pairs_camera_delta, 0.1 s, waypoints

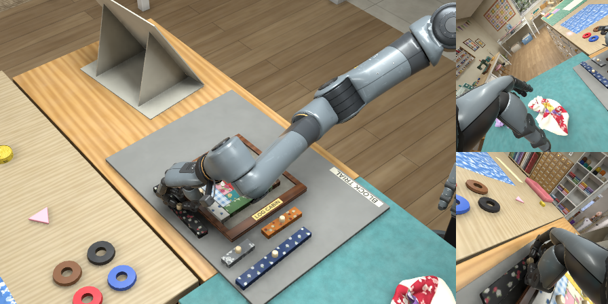R -106 117 1431, -6 68 73, -89 -37 27, 2, tips 17 32 108, 25 57 110, 6 44 74, -13 40 66. L 404 57 1116, 0 71 70, 58 -57 58, 96, tips 17 13 122, 29 -106 123, 6 -107 125, -18 -107 121. Camera 1114, 0 -71 -70

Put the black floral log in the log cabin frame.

R: position x=+0 y=+0 z=-1 grip=-2 thumb thumb_x=+1 thumb_y=+4 thumb_z=-3 index index_x=+0 index_y=-5 index_z=-4 middle middle_x=+0 middle_y=+0 middle_z=-3 ring ring_x=+0 ring_y=+0 ring_z=-3 | L: position x=+0 y=+0 z=+0
